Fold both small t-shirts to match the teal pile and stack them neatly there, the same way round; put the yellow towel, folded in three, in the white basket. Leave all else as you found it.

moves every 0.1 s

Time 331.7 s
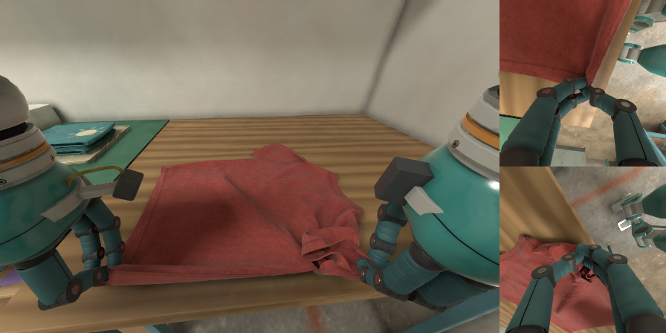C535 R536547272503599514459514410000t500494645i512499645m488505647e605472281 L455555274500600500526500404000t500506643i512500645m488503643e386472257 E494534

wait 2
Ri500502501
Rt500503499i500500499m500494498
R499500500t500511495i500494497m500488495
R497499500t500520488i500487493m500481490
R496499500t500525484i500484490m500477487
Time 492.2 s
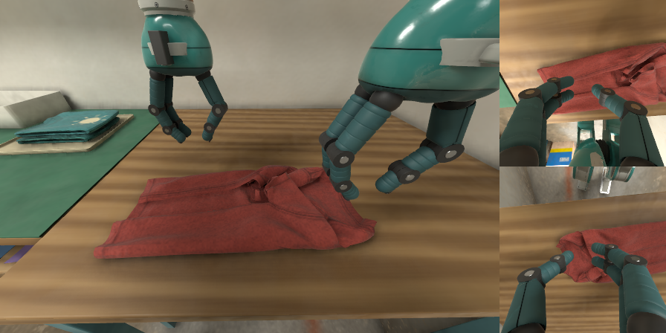C537 R533529283500600500400500503026t500478645i512521646m488521646e603464257 L479530315500600500599500484026t500522645i512479647m488479646e406464297 E514537

L528500509501505500500 B490507523
L528500509500505500500 B490507523
L529500509500505500500 B490507524
L530500509500505500500 B490508523
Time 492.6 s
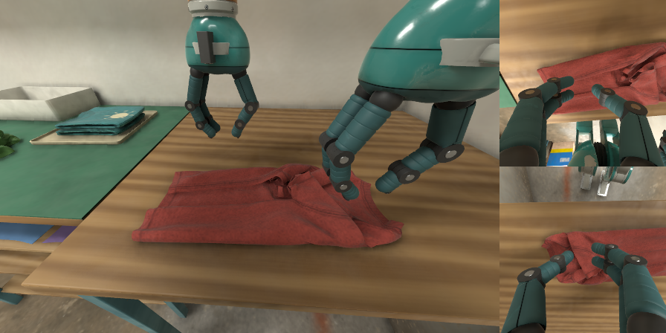C537 R533529283500600500400500503026t500478645i512521646m488521646e604464257 L492530319500600500597500476026t500522645i512479646m488479646e419466301 E514537

L528500508500504500500e527499506 B490507523
L526500507500504499500e526498504 B491507522
L525500506501504499500 B491507521
L524500506501504500500 B492506519
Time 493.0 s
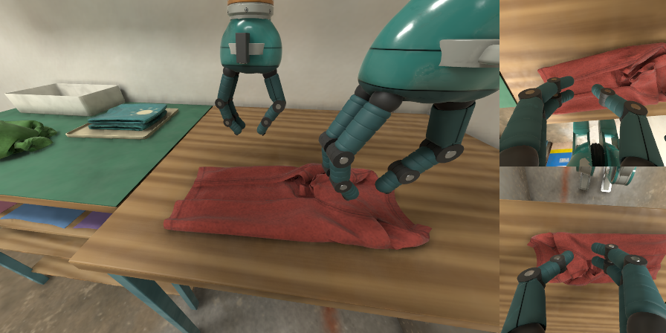C537 R533529283500600500400500503026t500478645i512521646m488521646e603464257 L503531322500600500596500471026t500522645i512479647m488479646e430466303 E514537

L522501504500503500500 B492505517
L520499503500503500500 B493505515
L517499503500503500500 B494504513
L513500503 B496503511
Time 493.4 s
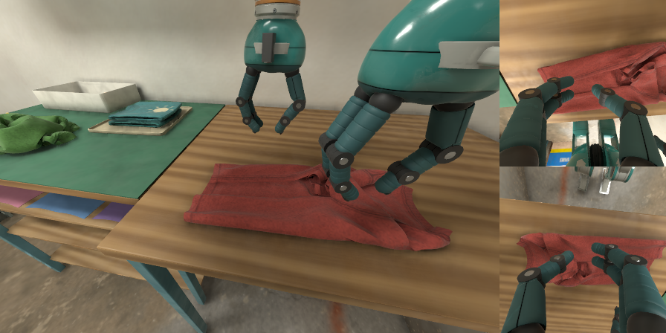C537 R533530283500600500400500503026t500478645i512521646m488521646e603464257 L511531323500600500594500466026t500522645i512479647m488479646e439467303 E514537

L510501502500501500500 B497503508
L507500502 B498502505
L503500501500501500500 B499501503
L501500500
